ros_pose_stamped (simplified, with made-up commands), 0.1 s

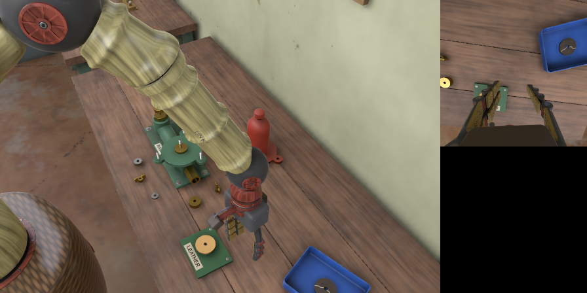R 453 -326 100, 0 -1 -100, -17 -99 1, 65. Camera 100 -603 902, 49 48 -72, 67 -74 -3
pose: {position: {x: 0.4534, y: -0.3264, z: 0.0998}, orientation: {x: 0.996, y: -0.086, z: 0.003, w: 0.004}}
gripper: {position: 0.0647}

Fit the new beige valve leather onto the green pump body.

pose: {position: {x: 0.4337, y: -0.2750, z: 0.0966}, orientation: {x: 0.995, y: -0.099, z: 0.000, w: 0.001}}
